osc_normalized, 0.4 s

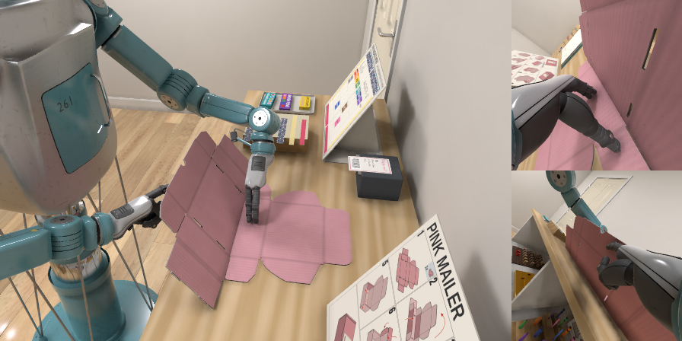R 332 -101 872, 41 45 -79, 53 59 61, 0, tips 26 84 87, 28 143 96, 5 34 71. L 518 74 816, 1 -2 -100, -3 100 -2, 96, tips 15 12 123, 21 -106 124, 3 -106 125. Base. Camera 647 -760 1489, -12 82 -56, 99 15 1

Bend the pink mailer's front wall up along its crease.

[0.096, 0.017, 0.054, 0.030, -0.031, -0.004, 1.00, 0.000, 0.000, 0.000, -0.012, 0.002, -0.003, 0.000, 0.024, -0.026, 0.000, 0.000, 0.000, 0.000, 0.000, 0.000, -1.00, 0.000, 0.000, 0.000, 0.000, 0.000, 0.000, 0.000, 0.000, 0.000, 0.000, 0.000, 0.000]
